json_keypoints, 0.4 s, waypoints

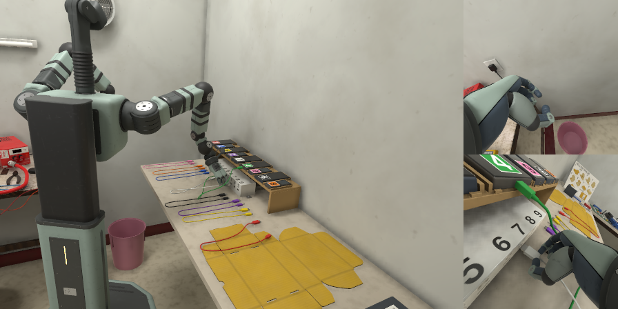R 305 -507 25, 16 -26 -95, -85 -53 0, 5, tips 15 26 91, 15 50 92, 6 37 53, -8 36 47. L 596 134 201, 41 -29 -87, -58 -82 0, 11, tips 15 -23 90, 14 -56 91, 6 -36 62, -8 -34 55. Base. Camera -1002 -581 647, 94 4 -33, 7 -99 8
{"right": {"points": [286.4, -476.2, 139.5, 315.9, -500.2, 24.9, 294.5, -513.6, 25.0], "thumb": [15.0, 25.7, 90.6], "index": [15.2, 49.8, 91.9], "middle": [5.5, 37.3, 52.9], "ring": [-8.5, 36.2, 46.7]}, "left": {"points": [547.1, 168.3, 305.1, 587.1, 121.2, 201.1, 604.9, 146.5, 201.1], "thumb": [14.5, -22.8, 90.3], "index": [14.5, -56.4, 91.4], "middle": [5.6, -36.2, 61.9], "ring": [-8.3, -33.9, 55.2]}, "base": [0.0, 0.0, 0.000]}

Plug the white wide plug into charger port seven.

{"right": {"points": [290.3, -481.0, 140.9, 317.4, -506.1, 26.3, 300.5, -516.8, 26.4], "thumb": [16.0, 38.9, 84.2], "index": [18.2, 37.2, 84.6], "middle": [5.5, 37.3, 52.8], "ring": [-8.5, 36.3, 46.6]}, "left": {"points": [547.0, 168.6, 305.2, 586.9, 121.3, 201.2, 604.8, 146.9, 201.1], "thumb": [14.6, -22.0, 90.3], "index": [14.5, -55.8, 91.3], "middle": [5.6, -36.3, 61.7], "ring": [-8.4, -33.5, 55.1]}, "base": [0.0, -0.1, 0.000]}
